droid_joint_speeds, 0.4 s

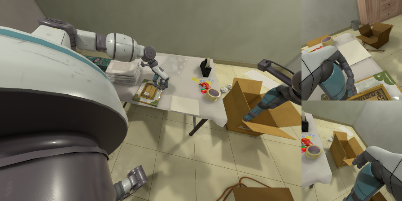R joints 113 27 -73 120 -132 103 -99, 679 52 282, 0 0 -100, 100 0 0, 119, tips 21 -14 152, 30 130 154, 6 130 155. L joints -20 84 34 104 123 -51 -51, 524 502 64, -19 -19 -96, -70 72 -1, 0, tips 25 -48 133, 28 -64 135, 9 -55 82. Torso joints 288. Camera 211 66 610, 29 54 -79, 88 -47 0

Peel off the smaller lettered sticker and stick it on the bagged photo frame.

[0.00, 0.00, 0.00, 0.00, 0.00, 0.00, 0.00, 0.00, 0.000, 0.000, 0.000, 0.000, 0.000, 0.000, 0.000, 0.000, 0.000, -0.01, -0.09, 0.01, -0.29, 0.13, -0.24, -0.38, 1.00, 0.000, 0.000, 0.000, 0.000, 0.000, 0.000, 0.000, -0.001, -0.005, 0.000]
